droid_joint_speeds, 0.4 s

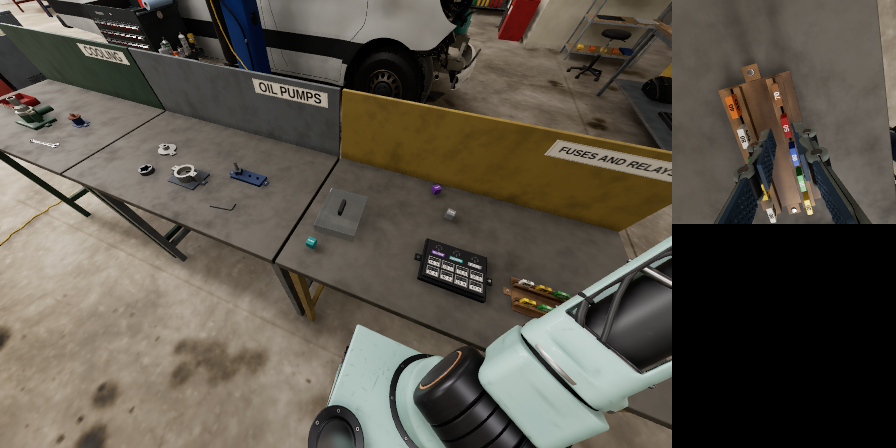R joints 31 42 -24 94 21 49 25, 385 -392 81, -1 1 -100, -100 -2 1, 24. Torso joints 431. Base. Camera -13 164 677, 53 23 -81, 40 -92 0

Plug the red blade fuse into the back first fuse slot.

[0.01, 0.01, 0.00, 0.01, 0.01, -0.02, 0.00, 0.82, 0.000, 0.000, 0.000, 0.000]
